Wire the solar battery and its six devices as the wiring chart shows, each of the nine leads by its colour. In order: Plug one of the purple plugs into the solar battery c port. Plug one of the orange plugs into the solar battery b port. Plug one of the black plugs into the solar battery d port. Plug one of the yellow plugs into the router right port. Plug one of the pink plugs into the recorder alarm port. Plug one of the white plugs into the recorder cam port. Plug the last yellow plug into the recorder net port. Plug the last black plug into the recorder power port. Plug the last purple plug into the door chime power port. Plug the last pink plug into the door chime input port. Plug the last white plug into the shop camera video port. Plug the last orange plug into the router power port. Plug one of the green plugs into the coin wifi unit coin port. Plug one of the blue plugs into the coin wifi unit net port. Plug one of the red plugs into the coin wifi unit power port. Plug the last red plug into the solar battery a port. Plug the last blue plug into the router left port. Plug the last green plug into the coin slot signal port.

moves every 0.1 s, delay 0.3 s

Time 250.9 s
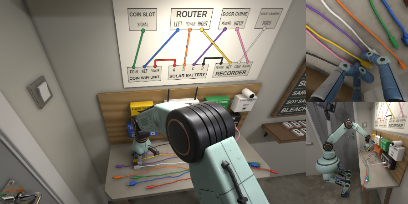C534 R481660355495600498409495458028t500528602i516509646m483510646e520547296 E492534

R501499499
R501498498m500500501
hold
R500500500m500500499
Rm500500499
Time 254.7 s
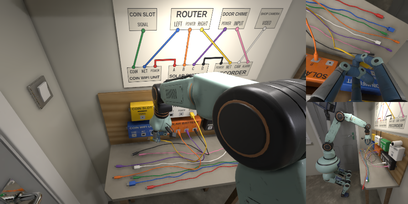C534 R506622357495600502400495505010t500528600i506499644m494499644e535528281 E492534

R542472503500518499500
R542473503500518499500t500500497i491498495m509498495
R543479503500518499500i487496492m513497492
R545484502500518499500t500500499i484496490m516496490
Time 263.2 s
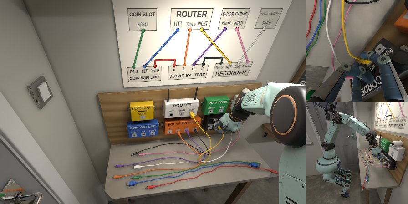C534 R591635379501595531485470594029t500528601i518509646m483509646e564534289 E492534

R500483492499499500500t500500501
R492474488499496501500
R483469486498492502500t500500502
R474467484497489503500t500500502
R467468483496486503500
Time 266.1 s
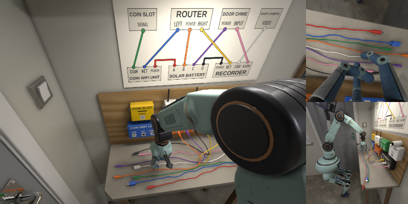C534 R504647340499600500402499519029t500528602i517509646m483510646e533528280 E492534

hold
hold
Ri493496501m490506501
Ri485492492m488507502
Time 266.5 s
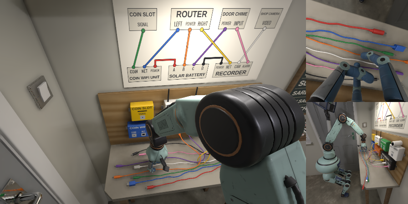C534 R501653341500600500401500513029t500528602i517509646m483510646e530531284 E492534

Ri485492492m484509504
Ri486492491m484510503
Ri487492490m483510502
Ri487493489m483510500
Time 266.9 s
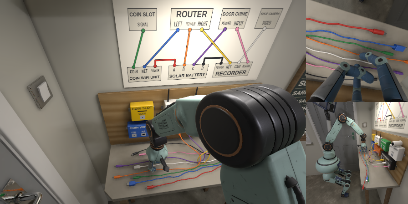C534 R501653341500600500401500513029t500528602i511506646m476514647e530531284 E492534

Ri491495490m483510499
Ri494497492m483510498
Ri497498493m483510496
Ri497498494m483510495
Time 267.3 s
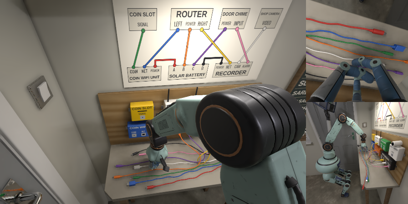C534 R501653341500600500401500513042t500528603i493496633m456525650e530531284 E492534

Ri498499494m486508495
Ri498499494m490506496
R500501501m492504497
R500505506m494503498
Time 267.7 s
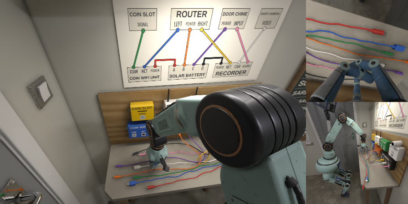C534 R501653341500600500401500513062t500528602i488493624m435538647e530531284 E492534

R499509512m495503498
R499512515500500499500m495503498
R500512513
R500512508
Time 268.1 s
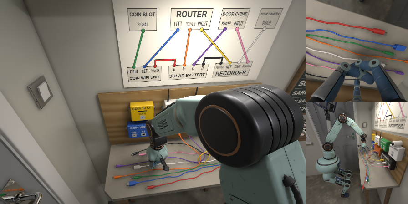C534 R501653342500600500401500513071t500529601i488493621m423544643e530532285 E492534

R500511502
R500509497
R501508493
R502505486
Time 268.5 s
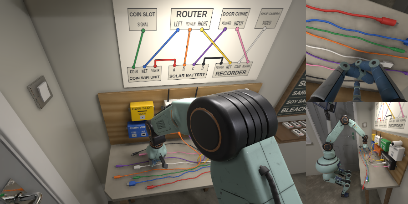C534 R500659347500600499401501513075t500529602i487493620m418547641e528537290 E492534

R503501479
R503499477m501499501
R503499477
R502494483
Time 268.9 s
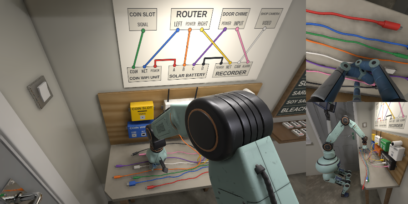C534 R501662343500600500401500513076t500529601i488493620m418547640e528537290 E492534

R499489492
R489488504
R478490515
R471494521
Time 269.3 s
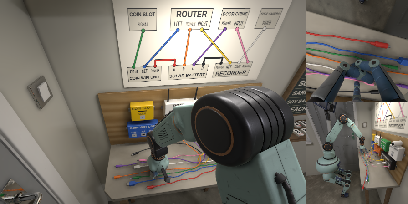C534 R502661335500600500401500513075t500529602i488493620m419547641e529532285 E492534

R468498524
R475500525
R484502524
R492506517
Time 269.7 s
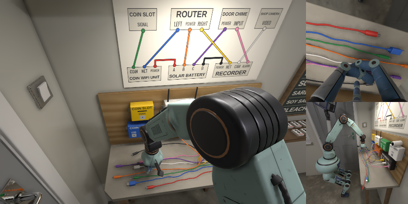C534 R494656339501600500401501513075t500529601i488493620m419546641e526534286 E492534

R497509509
R500510504
R500510500
R501507493
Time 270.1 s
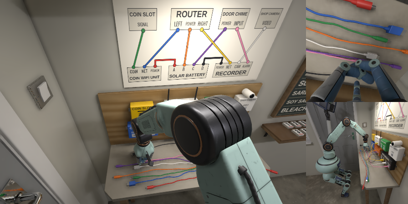C534 R486657349501600499401501513075t500529601i488493620m419546641e521541291 E492534

R502504485
R503501480
R503500478
R502496480m501500500
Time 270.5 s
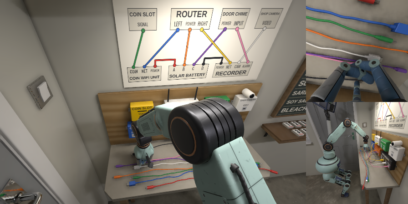C534 R486661348500600500401501513075t500529601i488493620m419546641e521543292 E492534

R502493485
R501488492
R500485498
R500490501
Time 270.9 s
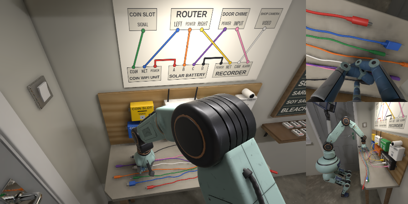C534 R487661340500600500401500513075t500529601i488493620m419546641e522538288 E492534

R500497501
hold
hold
Ri503502507m506497503
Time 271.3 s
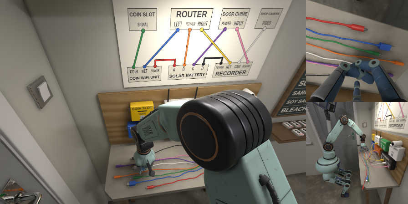C534 R487656338500600500401500513075t500529602i488493620m419547641e523535285 E492534

Ri511506512m509495504
Ri511507512m516490508
Ri512507511m517490507
Ri513508510m517490505
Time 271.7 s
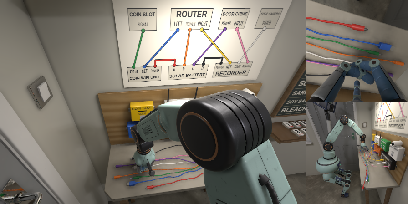C534 R487656338500600500401500513071t500529601i489493624m422545643e523535285 E492534

Ri514508509m517490504
Ri511507508m517490503
Ri508505506m517490502
Ri506503504m517490500
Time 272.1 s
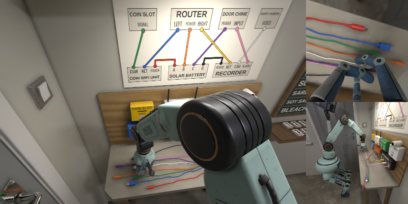C534 R487656338500600500401500513051t500528602i505503638m442533650e523535285 E492534

Rm517490499
Rm517490497
Rm516491497
R500499500m512493496
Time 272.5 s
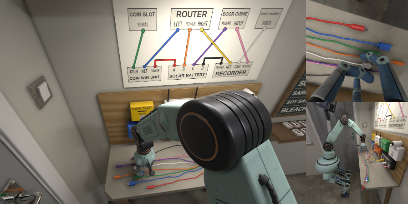C534 R487656338500600500401500513043t500528602i515509646m463521652e523535285 E492534

R498493502500498500500m508496496
R496487506500496501500
R491485514500491501500m502499499
R486486521500487502500
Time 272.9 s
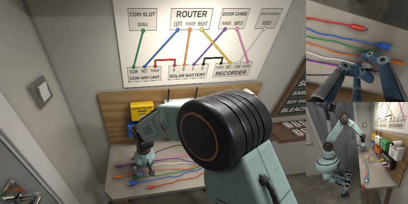C534 R487656338500600500401500513030t500528603i516509646m481511649e523535285 E492534

R482488525500484502500
R482488526500483502500
R482488526500483502500
R484489524500485502500
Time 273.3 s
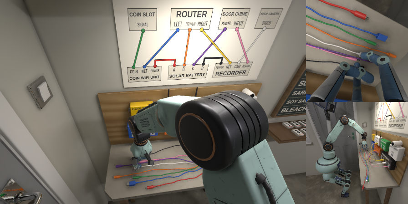C534 R482649345498600500400498497028t500528602i516509646m483510647e523536286 E492534

R487491519500488502500
R492494512501492502500
R496497506501496501500
hold
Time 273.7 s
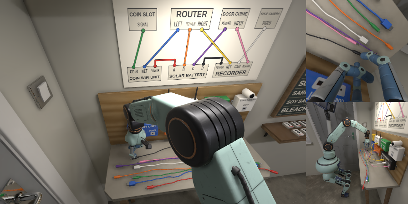C534 R475644356496600498404496473028t500528602i516509646m483510647e519542291 E492534

hold
hold
R504508500500498500500
R508518500500494500500
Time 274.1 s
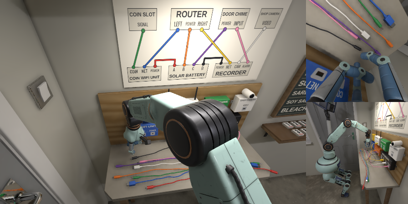C534 R473643358495600499405495468028t500528602i516509646m483510647e518544292 E492534

R510526501500492500500
R511529502500491500500
R508525502500494500500
R504522501500497500500
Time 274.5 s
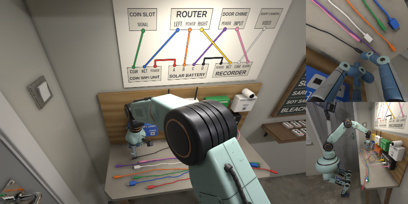C534 R475648358495600498407495463028t500528602i516509646m483510647e519545293 E492534

R501515502
R500510502
R500505501
hold
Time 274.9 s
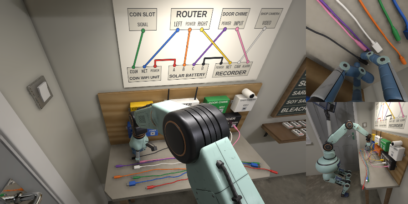C534 R478659359495600497411495456028t500528603i516509646m483510647e518549297 E492534

Ri500501501m498500501
hold
Ri500502502m497500501
R500499500i501502502
R499498500i502502502m496500501
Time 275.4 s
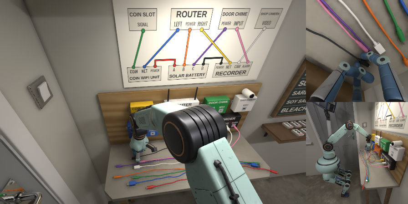C534 R478660360495600498411495456028t500528602i516509646m484510646e518551298 E492534

Ri503502501m499500500
R500500499i503501500m501500500
Ri500500499m502500500
Ri499498498
hold
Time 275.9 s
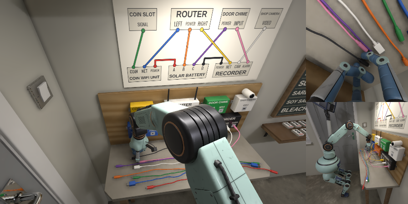C534 R478660359495600498411495456030t500528602i517511648m481509647e518551298 E492534

Rm501500499
hold
R500499501i500500501
hold
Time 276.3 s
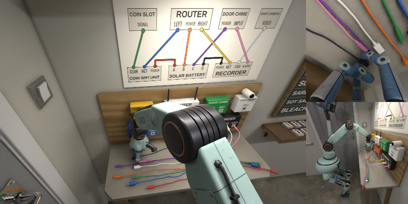C534 R478660359495600498411495456029t500528602i517509646m483509647e518550298 E492534

hold
hold
Ri489494496m510494497
hold
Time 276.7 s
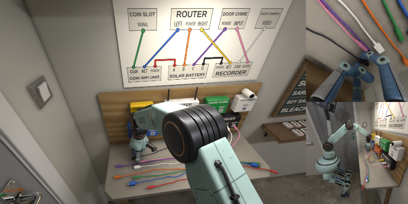C534 R478660359495600498411495456028t500528602i517509647m484509646e518550298 E492534

Ri489494496m510494497
Ri491495497m509495497
Ri491495496m510495496
Ri488495495m512496495
Rt500500498i486497493m514497493
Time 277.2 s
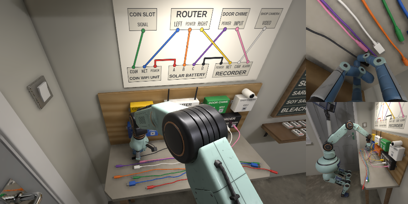C534 R478660359495600498411495456014t500528603i508504644m492504644e518551298 E492534

Rt500499497i483498491m517499491
Ri482500490m519501490
Ri480501489m520502489
hold
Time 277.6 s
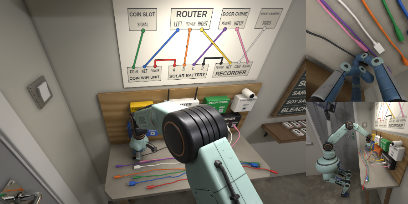C534 R478659359495600498411495456012t500528602i507501645m492501645e518550298 E492534

hold
Rt500501502i502501500m500500499
Ri507504499m493503499
Rt500501503i508503500
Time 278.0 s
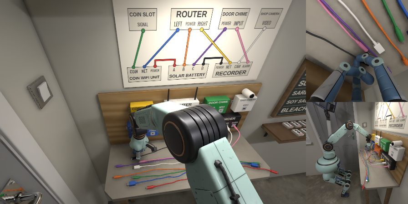C534 R478659359495600498411495456012t500527599i506503645m492503645e518550298 E492534

Rt500500501i507503499m493503499
Rt500499498i507504501m493504501
Ri504504502m496503502
Rm498502502
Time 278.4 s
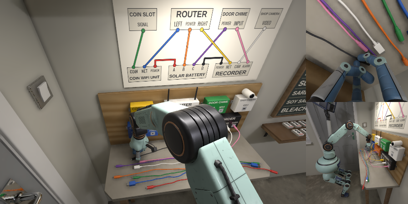C534 R478660359495600498411495456019t500528602i511505644m488505644e518551298 E492534

hold
Rm501501501
Rt500501501
hold
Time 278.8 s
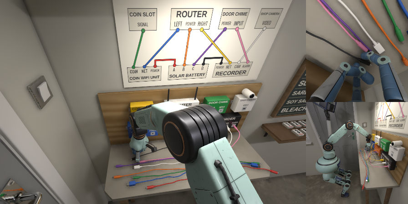C534 R478660359495600498411495456028t500527600i517510646m483509646e518551298 E492534

Rt500501502
R499500500500499500500
R499500500500495500500
R500500501500491500500
R500501501500489500500
R500501501500490500500
R500500500500494500500
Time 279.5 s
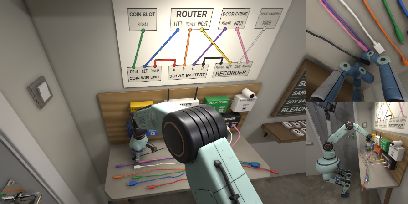C534 R478660359495600498412495453029t500529602i517510646m483510647e518551298 E492534

R500500500
hold
hold
Ri495497500m505497500
